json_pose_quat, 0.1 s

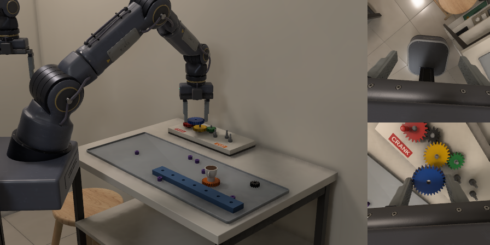R 421 -582 87, 0 1 -100, 5 -100 -1, 58. L 445 27 242, 0 0 -100, 0 -100 0, 110. Base. Camera -1173 -498 615, 95 -2 -32, -3 -100 -1
{"right": {"position": [0.421, -0.582, 0.087], "rotation": [0.004, -1.000, -0.023, 0.001], "gripper": 0.058}, "left": {"position": [0.445, 0.027, 0.242], "rotation": [0.000, -1.000, 0.000, 0.001], "gripper": 0.110}, "base": [0.000, 0.000, 0.000]}

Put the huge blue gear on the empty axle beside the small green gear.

{"right": {"position": [0.429, -0.624, 0.085], "rotation": [0.001, -0.996, -0.091, 0.000], "gripper": 0.048}}
